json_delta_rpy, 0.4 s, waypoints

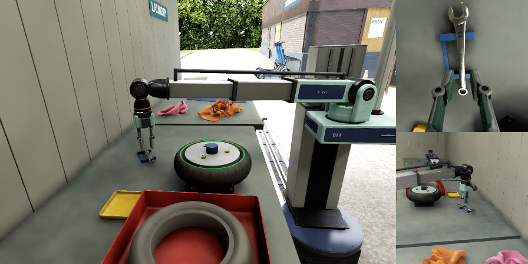R 334 -863 60, 0 0 -100, -53 85 0, 26. Base. Camera 1134 -547 429, -93 -13 -36, -12 99 -3

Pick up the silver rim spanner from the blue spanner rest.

{"arm": {"position": {"x": 0.5, "y": 0.5, "z": -33.3}}, "base": {"forward": -0.1, "left": 0.0, "turn_left": 0.0}}
